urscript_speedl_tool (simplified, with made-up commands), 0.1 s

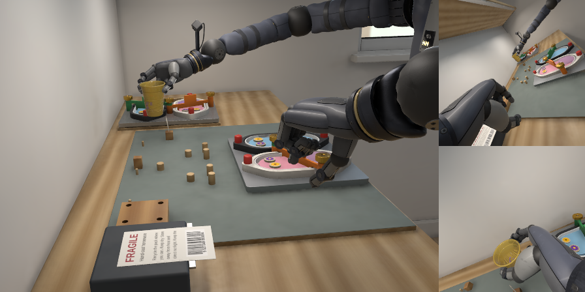R -183 217 1099, -32 47 -82, -94 -2 35, 54, tips 15 11 124, 24 81 126, 7 80 125, -10 42 56, -22 41 51. L 109 213 514, -23 91 34, 50 41 -76, 17, tips 15 -24 124, 15 -69 125, 6 -43 74, -10 -40 66, -21 -39 60. Base. Camera 360, -1 33 94, 100 3 0

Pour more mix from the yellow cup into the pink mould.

right: speedl(in_tool([0.019, -0.031, 0.010, 0.24, -0.05, -0.17]), a=5)
right: rq_move(151)
right: set_thumb([0.000, 0.000, 0.000])
right: set_index([0.000, 0.000, 0.000])
right: set_middle([0.000, 0.000, 0.000])
right: set_ring([0.000, 0.000, 0.000])
right: set_little([0.000, 0.000, 0.000])
left: speedl(in_tool([0.000, 0.000, 0.000, 0.00, 0.00, 0.00]), a=5)
left: rq_move(210)
left: set_thumb([0.000, 0.000, 0.000])
left: set_index([0.000, 0.000, 0.000])
left: set_middle([0.000, 0.000, 0.000])
left: set_ring([0.000, 0.000, 0.000])
left: set_little([0.000, 0.000, 0.000])
set_base([0.000, 0.000, 0.00])
